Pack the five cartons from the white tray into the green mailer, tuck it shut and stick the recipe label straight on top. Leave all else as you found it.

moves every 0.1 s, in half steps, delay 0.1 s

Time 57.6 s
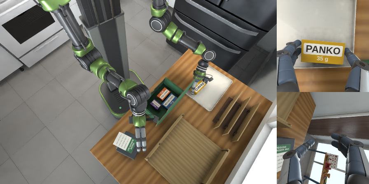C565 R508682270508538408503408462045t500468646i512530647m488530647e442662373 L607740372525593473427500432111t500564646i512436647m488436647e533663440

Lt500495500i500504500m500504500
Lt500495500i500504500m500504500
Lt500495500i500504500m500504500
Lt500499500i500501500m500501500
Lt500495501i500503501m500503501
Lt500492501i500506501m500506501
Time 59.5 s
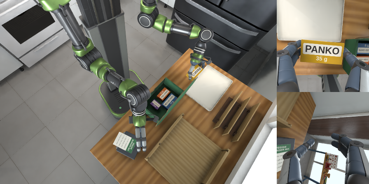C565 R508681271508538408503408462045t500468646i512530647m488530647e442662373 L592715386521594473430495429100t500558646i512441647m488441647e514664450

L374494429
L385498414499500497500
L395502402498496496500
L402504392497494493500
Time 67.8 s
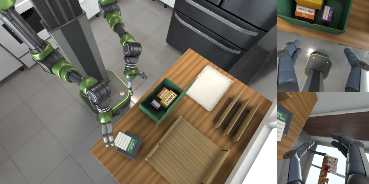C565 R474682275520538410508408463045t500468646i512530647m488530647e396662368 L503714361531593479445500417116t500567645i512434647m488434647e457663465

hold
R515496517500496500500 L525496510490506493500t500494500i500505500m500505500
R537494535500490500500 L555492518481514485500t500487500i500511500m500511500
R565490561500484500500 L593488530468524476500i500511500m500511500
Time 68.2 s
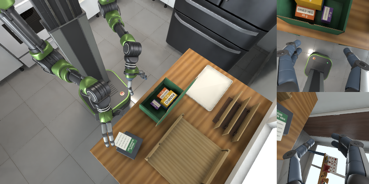C565 R475681276521538410509408463045t500468646i512530647m488530647e396662368 L504713361532592477444499417110t500564645i512436647m488436647e457663465

R584486579500480500500 L619484538459530467500t500488500i500511500m500511500
R596484590500476500500 L636482545453534463500t500488500i500511500m500511500
R603482594500474500500 L644480548448534459500t500488500i500511500m500511500
R604482596500472500500 L648480546446536458500t500488500i500511500m500511500
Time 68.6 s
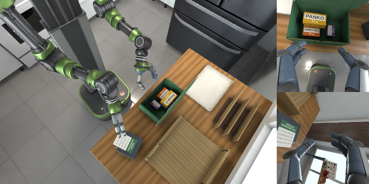C565 R489679289531538413513408464045t500468646i512530647m488530647e399662369 L525711367540577450429492430077t500546645i512452647m488452647e450662463

R603484597500472500500 L649478544445536457500t500488500i500512500m500511500
R603484597500474500500 L651478545446536455500t500488500i500512500m500512500
R603484597500474500500 L651478545446536455500t500495500i500511500m500511500
R603484597501474498500 L653478546447534457500t500496500i500505500m500505500
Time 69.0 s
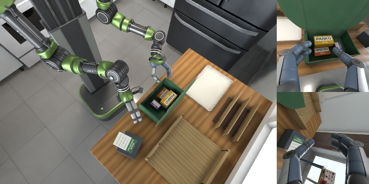C565 R504677302542538418518408466045t500468646i512530647m488530647e404661370 L545708372542553426416491446054t500534645i512464647m488463647e455664455

R603484597501472498500 L648480546448534459500t500499500i500501500m500501500
R603482597501472498500 L630480540454530464500t500495499i500502499m500503499
R601484596500472500500 L603482534464524471500t500499500i500502500m500503500
R603482594500474500500 L565486522476516481500t500497499i500503499m500503499
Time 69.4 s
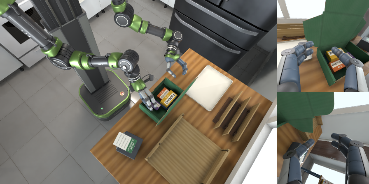C565 R521675316553538424522408469045t500468646i512530647m488530647e412659371 L567705378535523409407497464046t500531645i512468646m488468647e481662449

R600482595500474500500 Lt500501500i500501500m500501500
R598482594501474498500
R595482592501474498500
R584484579501476498500
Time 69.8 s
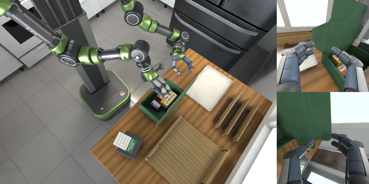C565 R537673331563538432526408472045t500468646i512530647m488530647e421655374 L573704380531513406405500469045t500531645i512469646m488469646e495659448

R568488564500482500500
R544492542500488500500
hold
hold
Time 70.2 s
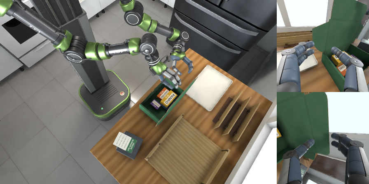C565 R548671341569538438528408474045t500468646i512530647m488530647e429651376 L573704380531514406405500469045t500531645i512469646m488469646e495659448

hold
hold
hold
hold
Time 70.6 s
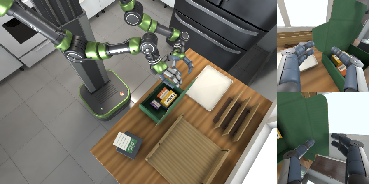C565 R548671341569538439529408474045t500468646i512530647m488530647e430650376 L573704380531514406405500469045t500531645i512469646m488469646e495659448

hold
R514500483 L507488493
R531502468 L514478483
R546510454 L514478483
R549520453498500499500
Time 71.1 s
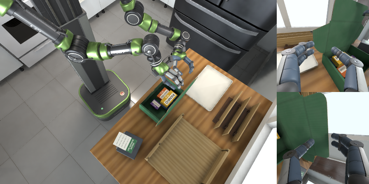C565 R551671339569538439529408475045t500468646i512530647m488530647e431649375 L575702378531514406405500469045t500531645i512469646m488469646e496658447

R535532466496500495500
R517538482493500493500
R498532499489500485500
R488520507483500479500
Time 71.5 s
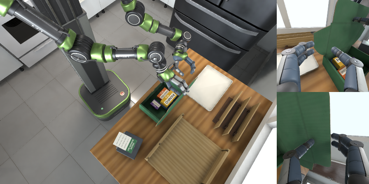C565 R557676333570535438527407476045t500468646i512530647m488530647e436646373 L576701377531514406405500469045t500531645i512469646m488469646e497658447

R483512510476500474500
R482506512476500471500
R481508514474500470500
R480508515474500470500
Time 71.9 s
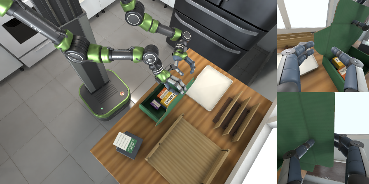C565 R555678335573519434514402487046t500468645i512531647m488531647e431649375 L575701377531514406405500469045t500531645i512469646m488469646e497658447

R479508517474498470500 L498498499
R478510519474498470500
R476510517474500470500
R476512517474500470500
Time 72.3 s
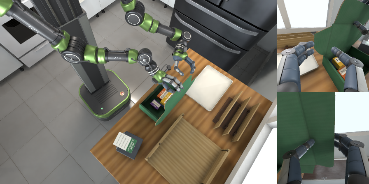C565 R553679337575499434499400500046t500469645i512532647m488532647e425653377 L576701377531514406405500469045t500531645i512469646m488469646e497658447

R479512517474500470500i500498499m500497499
R480516515476500471500i500497499
R478526519482500480500
R473536522491498492500m500496499
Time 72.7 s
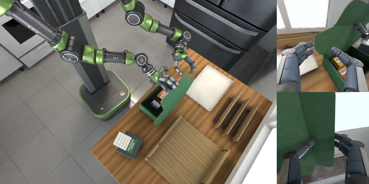C565 R550681340573480435485402513047t500469645i512532647m488532647e422655379 L576701377531514406405500469045t500531645i512469646m488469646e497658447

R470548526498498499500i500495499
R470558523502500504500t500503499i500495499m500495499
R476566517t500507499i500491499m500491499
R480570511502500504500t500513497i500487498m500487498
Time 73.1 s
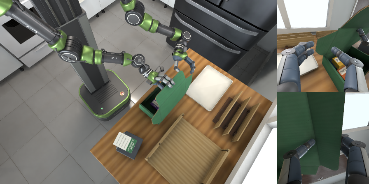C565 R546686344573478436483403515048t500471645i512536646m488536646e420656380 L575701377531514406405500469045t500531645i512469646m488469646e497658447

R488572504t500516495i500481497m500481497
R493560500t500492501i500497500m500497500
R491522503t500487503i500501501m500501501
R482480509502502501500i500502501m500502501
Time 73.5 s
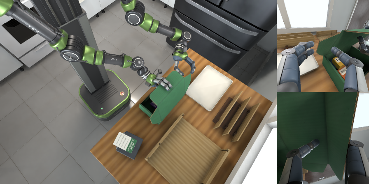C565 R544696345574479436484402514042t500474644i512533647m488533647e422655380 L576701377531514406405500469045t500531645i512469646m488469646e497658447

R471436517
R458410522506500499500
R434422518525494493500i500498500m500498500
R412452508545488484500
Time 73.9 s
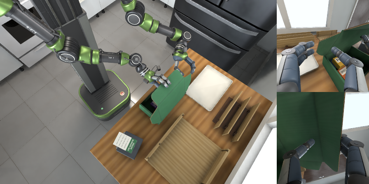C565 R541688347573481435485402512045t500469645i512531647m488531647e415657381 L576701377531514406405500469045t500531645i512469646m488469646e497658447

R398486493562482480500
R395506484572478476500
R399516470575478476500
R406520460575478476500i500501500
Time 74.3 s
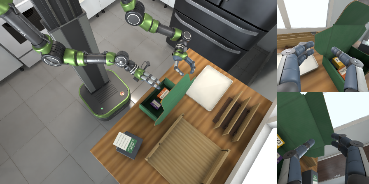C565 R527687347578494438476405479044t500469645i512530647m488530647e395663379 L576701377531514406405500469045t500531645i512469646m488469646e497658447

R417522451572480476500m500501500
R425522444569482477500
R438522435567482476500
R452524426569480477500
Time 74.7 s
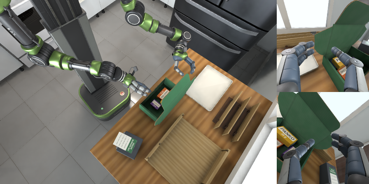C565 R514691339584508447471423443045t500469645i512531647m488531647e379664379 L576701377531514406405500469045t500531645i512469646m488469646e497658447

R470526416571480474500
R490524408574478473500
R506524402577478473500
R520524397577478473500
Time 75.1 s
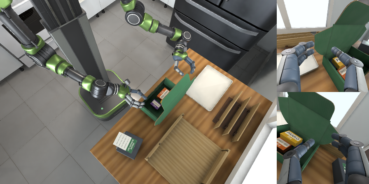C565 R510697327591515461471454416045t500469645i512531647m488531647e380664379 L576701377531514406405500469045t500531645i512469646m488469646e497658447

R526522402573480475500
R527518414561482479500
R520512436546488483500
R512506462527492489500
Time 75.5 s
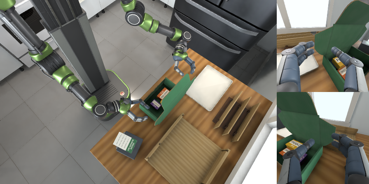C565 R514701313596515477478491403045t500469645i512531647m488531647e395662366 L576701377531514406405500469045t500531645i512469646m488469646e497658447

hold
hold
hold
hold
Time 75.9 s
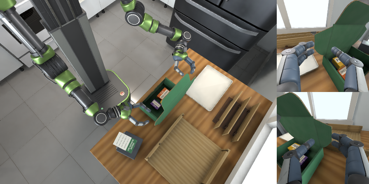C565 R516701310597514480480500402045t500469645i512531647m488531647e400660359 L576701377531514406405500469045t500531645i512469646m488469646e497658447

hold
R515500489 L511498484
R533500477 L527498468
R554498464 L541498451
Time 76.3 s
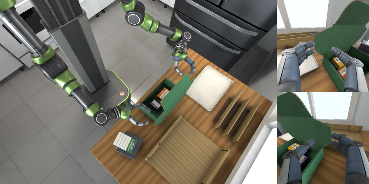C565 R516701309597514480480500402045t500469645i512531647m488531647e401660359 L576701376531514406405500468045t500531645i512469646m488469646e497658447

R562500463 L545500438
R566498478 L528498434
R562498501502502501500 L506498434
R545496516502510501500 L488496453501490498500
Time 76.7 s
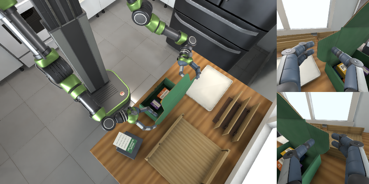C565 R526701304597513480480500402045t500469645i512531647m488531647e410655351 L583701367531514406405500469045t500531645i512469646m488469646e507653443

R524496521500522500500 L480494472501480498500
R505496521500530500500 L478496490500470500500
R496496517500536500500 L479496498500464500500
R491496513500538500500 L482496502500462500500
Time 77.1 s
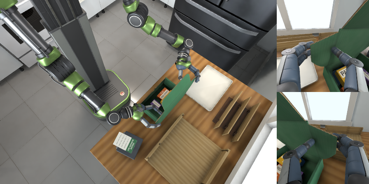C565 R531701306594514470470500405045t500469645i512531647m488531647e412655353 L581701362540514410409500459045t500531645i512469646m488469646e501656441

R492498512500538500500m500499500 L483498503500462500500
R492498512500538500500 L485498504498460499500
R494498513500538500500 L485498504498460499500t500500501m500501500
R493498514500540500500m500498499 L483498503498460499500
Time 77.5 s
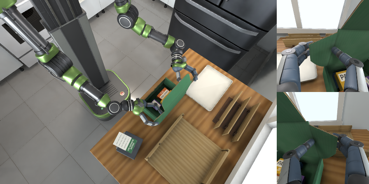C565 R530701308587514452452500412046t500468645i512531647m488532647e407659361 L579701363558514419419500442046t500532645i512469646m488468647e487661444

R494498515498540499500 L483496503500462500500m500502500
R494498515499540497500 L484496501500462500500
R496498517500538500500 L480496501500462500500
R497500529500530500500m500498499 L468498497500468500500m500503499
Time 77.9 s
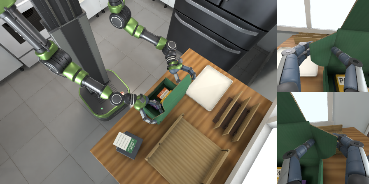C565 R529701309573513434433500426046t500469645i512531647m488531647e404661368 L578701363574514434434500425046t500532646i512469646m488468647e474664447

R501500544502520501500m500497499 L454500493
R501502559500506500500t500499500 L442500489500494500500m500504499
R502500564500494500500 L436500488498508499500m500506499
R504498558500480500500i500498499 L440500488498520499500
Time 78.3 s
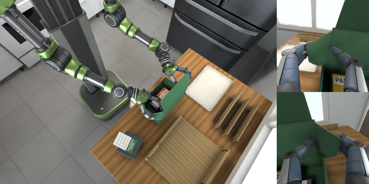C565 R529701315568514428427500431047t500469645i512532647m488533646e403661370 L572701363579514441440500420046t500531646i512469646m488467647e468664449

R503498548500470500500m500495500 L449502489498530499500i500501500m500506499
R504500539500466500500i500498500m500494500 L461502490500534500500m500506499
R503502531500466500500 L467502492500534500500
R501502523m500494499 Lm500506499
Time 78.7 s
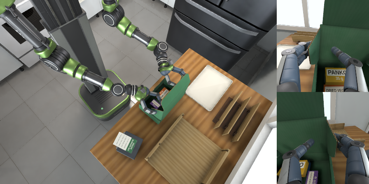C565 R530701323577514438437500422047t500468645i512532647m488532647e401662371 L564702361570514430430500429046t500531646i512469646m488468646e465664451

R500500514500484500500 L485500497500514500500m500506499
Rm500495499
L496498499500504500500i500502500
Ri500497500
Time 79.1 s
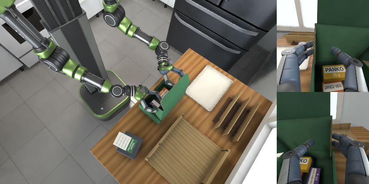C565 R531702325582514445444500417046t500468645i512532647m488530646e400662371 L562702360565514425424500435045t500531646i512469647m488470646e467664450

hold
Rm500496500 Lm500504500
Ri500497499
Rt500505500i500499499m500499500 Lt500494499i500501500m500501500
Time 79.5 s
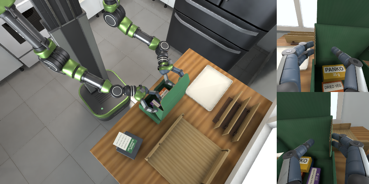C565 R531702325582514445445500417045t500468645i512531647m488530647e400662371 L562702360564514425424500435044t500531646i512469647m488471646e467664450

R497500501i500499500m500500499 L498498499i500500501m500499500
R498500499t500505500m500501500 L501498498t500494500i500499500
R498500496t500505500i500499500 L503498499t500495500i500501500
R499498494t500505500i500499500 L503498499500502500500t500496500i500501499
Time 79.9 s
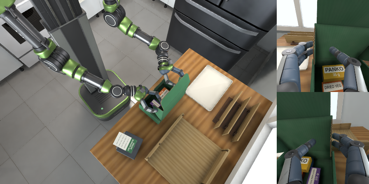C565 R531702325583514445445500417041t500473645i512532647m488531647e400662371 L562702360564514424424500435040t500525645i512468647m488469646e467664450

R499498494500498500500t500505500 L504498501t500495500m500501500
R499498494t500505500 L506498499t500495500i500501500m500501500
R499498494t500505500m500499500 L506498499500502500500t500495500i500501500m500501500
R499498494t500505500 Lt500495500i500501500m500501500
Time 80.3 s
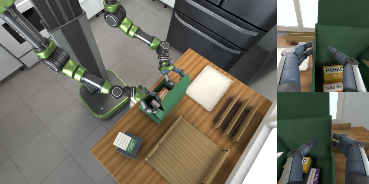C565 R531702324583514446445500416036t500479645i512532647m488532647e401662370 L563702360564514424423500436035t500520645i512468647m488468647e468664449

R499498494t500505500 L503498499t500495500i500501500m500501500
R501498496500498500500t500505500 L503498499500502500500t500495500
R499498497t500505500 Lt500495500m500501500
Rt500505500 Lt500495500
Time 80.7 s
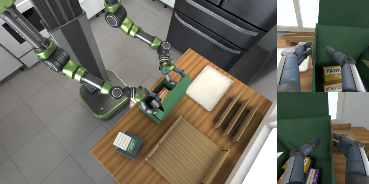C565 R531702323583514446446500416030t500485645i512532647m488532647e401662370 L564702360563514423423500437029t500514645i512468647m488468647e469664449

Rt500505500 Lt500495500
Rt500505500 Lt500495500
Rt500505500 Lt500495500
Rt500505500 Lt500499499i500502500m500502500
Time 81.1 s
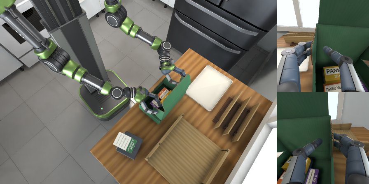C565 R531702323583514447446500416024t500491645i512532647m488532647e401661370 L564702360563514423423500437023t500508645i512468647m488468647e470664449

Rt500502499i500496499m500497499 Lt500497497i500505499m500505499
Rt500503498i500494499m500494499 Lt500494496i500508499m500508499
Rt500506496i500491498m500491498 Lt500493496i500509498m500509498
Rt500506496i500491498 Lt500494498i500508499m500508499
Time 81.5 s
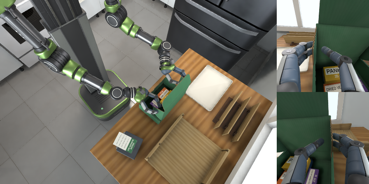C565 R531702323583514447446500416018t500495644i512530647m488530646e401661370 L564702360563514423423500437015t500503642i512471646m488471646e470664449

Rt500506497i500491498m500492498 Lt500496499i500507499m500507499
Rm500494499 Lt500497500i500506499
Ri500494499 Lt500497500i500506499m500505499
Rt500502500m500495499 Lt500497500i500506499m500505499
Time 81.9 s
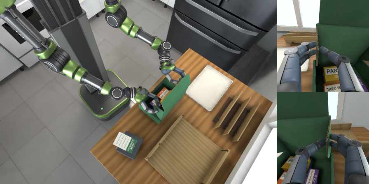C565 R531702323583514447446500416005t500502641i512524645m488524645e401661370 L564702360563514423423500437005t500498641i512476646m488476646e470664449

Ri500495499 Lm500505499
Rt500502500i500495499 Lt500498499i500506499m500505499
Ri500495499m500496499 L494498501t500497499m500505499
R489504509499500497500i500494499 L487504508498500499500i500506499m500505499
R478514521498498496500m500495499 L473514518495502497500
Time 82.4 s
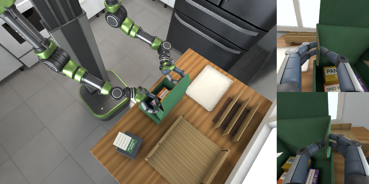C565 R531702323583514447446500416003t500503641i512523645m488522645e401661370 L564702360563514423423500437001t500496641i512478646m488478645e470664449

R466524532496498492500t500502499 L462524527493504495500t500497499m500506499
R460534538494496491500 L456534533493504493500i500506499
R458542537494496491500t500503499 L456542536493504493500
R462550534494494491500 L459548535491504492500t500496498i500507498
